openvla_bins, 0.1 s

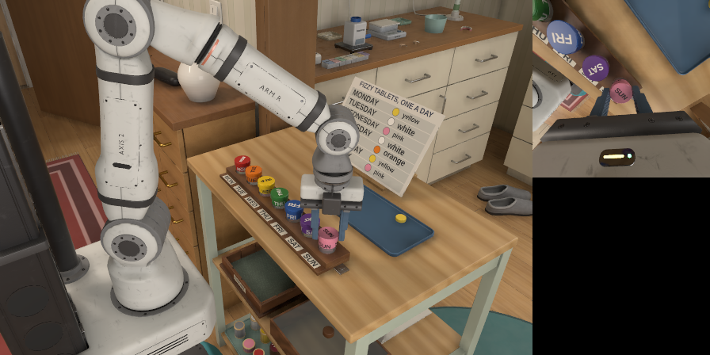R 121 106 870, 2 84 54, 99 5 -11, 40. Base. Camera 627, -2 -84 -54

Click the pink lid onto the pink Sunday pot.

128 130 129 128 128 128 70 128 128 128
